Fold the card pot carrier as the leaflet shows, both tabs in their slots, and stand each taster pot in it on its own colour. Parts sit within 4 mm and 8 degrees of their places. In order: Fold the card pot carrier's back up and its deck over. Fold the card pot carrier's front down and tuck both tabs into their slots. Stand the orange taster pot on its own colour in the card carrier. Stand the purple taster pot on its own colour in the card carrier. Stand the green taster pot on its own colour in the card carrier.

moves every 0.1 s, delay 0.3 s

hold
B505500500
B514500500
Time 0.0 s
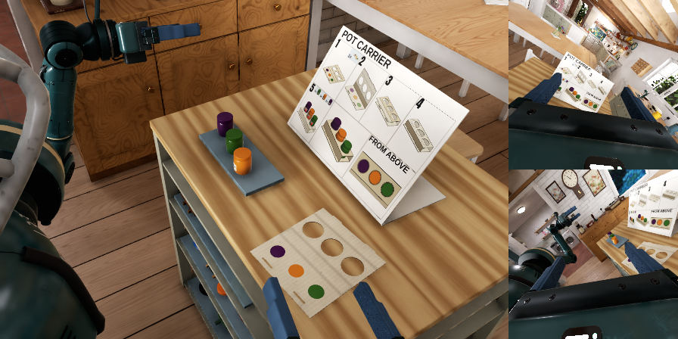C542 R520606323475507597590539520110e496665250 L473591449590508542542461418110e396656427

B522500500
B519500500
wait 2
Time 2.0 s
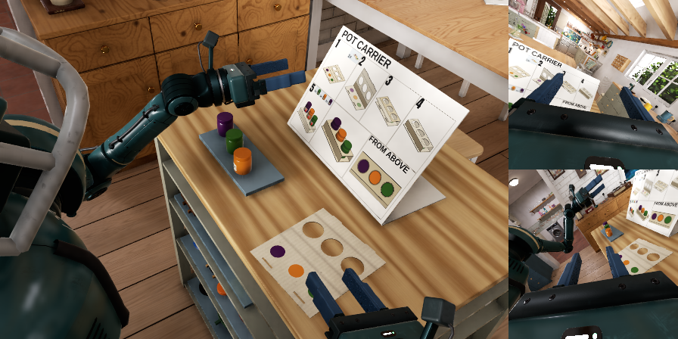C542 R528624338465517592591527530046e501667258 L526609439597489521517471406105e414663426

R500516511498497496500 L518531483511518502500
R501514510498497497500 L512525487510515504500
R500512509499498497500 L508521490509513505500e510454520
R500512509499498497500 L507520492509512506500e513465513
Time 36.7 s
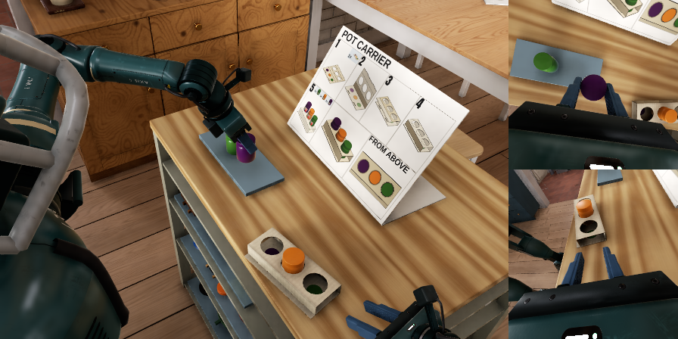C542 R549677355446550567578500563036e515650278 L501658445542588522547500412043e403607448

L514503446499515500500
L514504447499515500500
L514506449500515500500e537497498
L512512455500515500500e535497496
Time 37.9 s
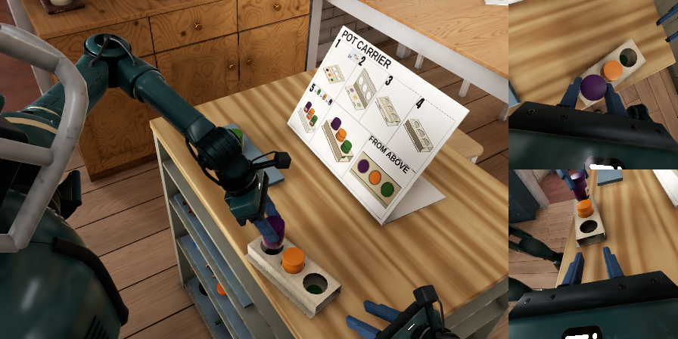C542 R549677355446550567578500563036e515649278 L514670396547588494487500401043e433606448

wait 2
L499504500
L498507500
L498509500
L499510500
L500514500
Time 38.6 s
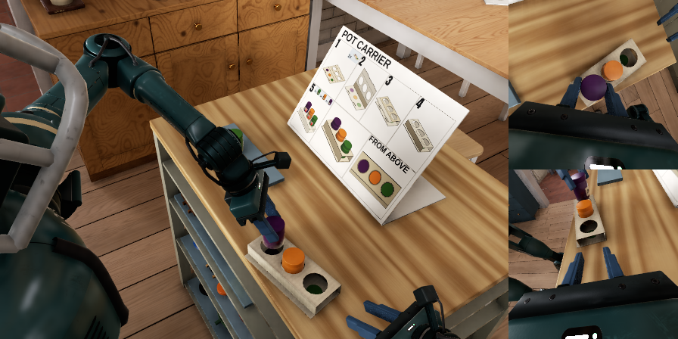C542 R549677355446550567578500563036e515649278 L514671396547588494487500401043e433606448

L500517500
L500515499
L500511499
L500506500
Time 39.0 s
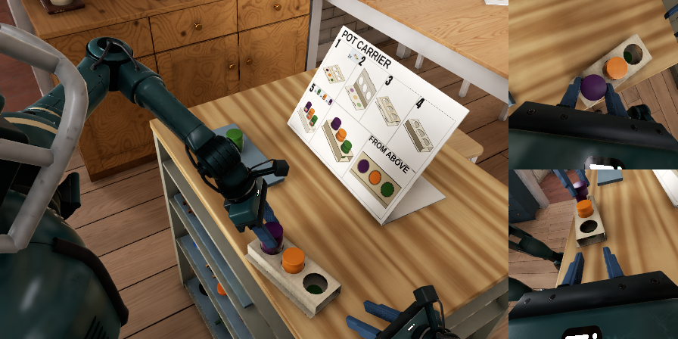C542 R549677355446550567578500563036e515649278 L514676396547588494487500401043e433608447

hold
hold
L500500501500500500514
L500500501500500500512
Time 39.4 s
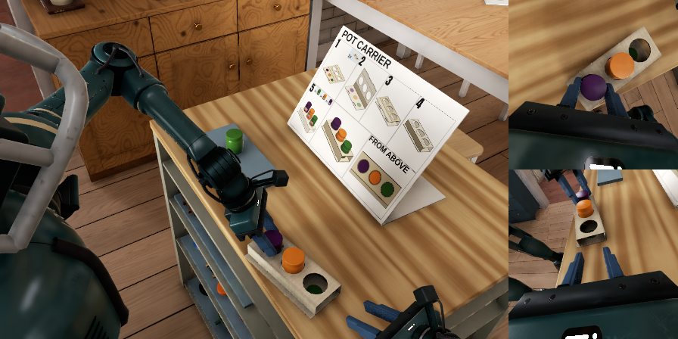C542 R549677355446550567578500563036e515649278 L514681396547588494487500401043e434610447

L500500500
hold
L500492500
L500477500e496489502
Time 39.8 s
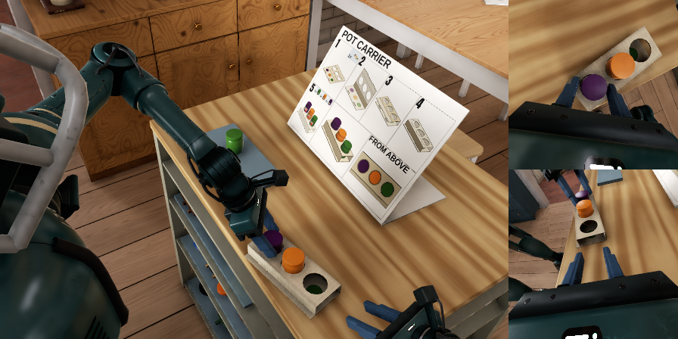C542 R549677355446550567578500563036e515649278 L514681396547588494487500401055e434610447

L497473507500496500503e491487503
L494482520500489501500
L490489535500485501500
L487491545500483500500
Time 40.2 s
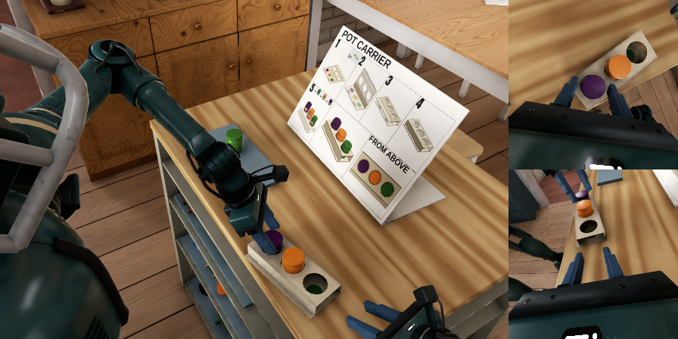C542 R549678355446550567578500563036e515649278 L514676396547588494487500401055e433608447

L485492549500483500500
L485495551500483500500
L485497552500483500500
L484499551500483501500
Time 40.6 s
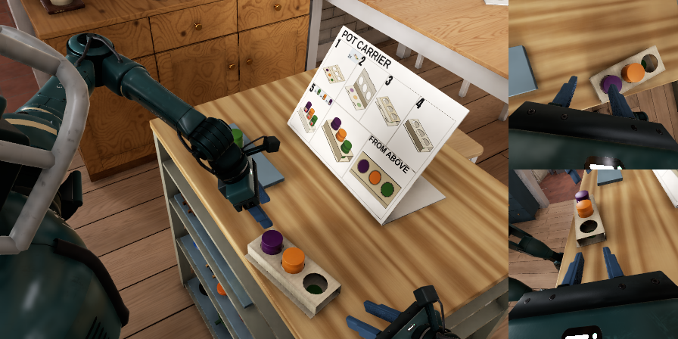C542 R549677355446550567578500563036e515650278 L510670410547588503508500400058e422607449

L484499551500483501500
L484500551500483501500
L484501551500483500500
L484500551500483500500
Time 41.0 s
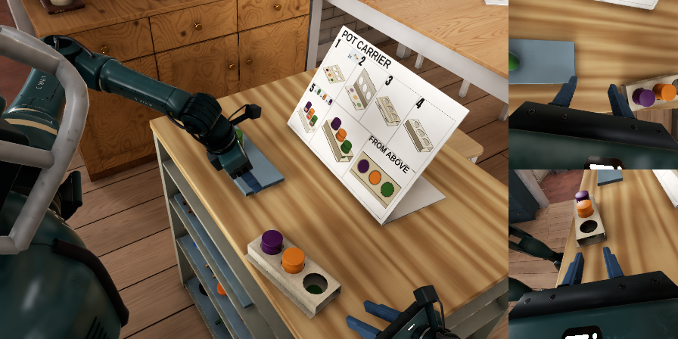C542 R549677355446550567578500563036e515650278 L503668432544589515533499406058e408607448

L485500549500483501500
L486500545500483501500
L488500537501483500500
L489500529501483500500
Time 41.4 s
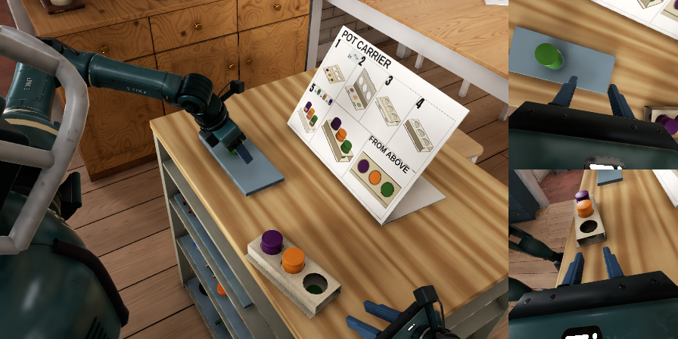C542 R549677355446550567578500563036e515650278 L495668458537589526559499419058e399607447

L493500519500486501500
L498500509
hold
hold
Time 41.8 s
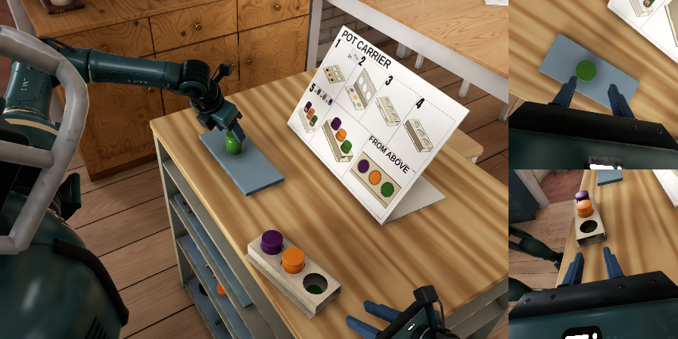C542 R549677355446550567578500563036e515650278 L490668472530589534576499435058e399607447

hold
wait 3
L503510506
L506521511
L506523511
